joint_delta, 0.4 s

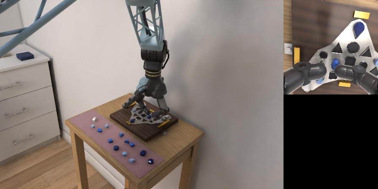R joints 12 55 22 87 -28 43 -65, 814 38 922, 1 0 -100, 5 100 0, 12, tips 0 -19 158, 30 120 161, 0 17 160, -30 124 157. Torso joints 613. Camera 155 -405 1449, 70 53 -48, 61 -79 3

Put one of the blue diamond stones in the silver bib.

R447441497640479425549501t500499500i500505496m500500500r500500500
